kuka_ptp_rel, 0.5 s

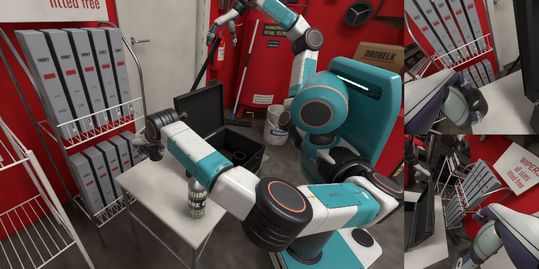R joints 44 147 -7 77 -30 82 167, 426 -457 1102, 0 0 -100, 100 0 0, 93, tips 15 -10 122, 21 103 119, 4 105 123, -13 105 119, -28 101 98. L joints 128 18 -91 73 105 -54 20, 711 -93 806, -13 -25 -96, -76 64 -7, 39, tips 15 -17 122, 20 -72 123, 4 -70 123, -12 -65 120, -27 -66 107. Torso joints 58. Camera 631 474 1237, -13 -83 -55, -99 12 5

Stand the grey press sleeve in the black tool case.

R: PTP_REL {A1 -0.06, A2 -0.03, A3 -0.01, A4 0.04, A5 -0.02, A6 -0.07, A7 0.01}
L: PTP_REL {A1 3.84, A2 8.42, A3 0.79, A4 23.01, A5 1.13, A6 1.37, A7 5.63}
L: GRIP(24.5)
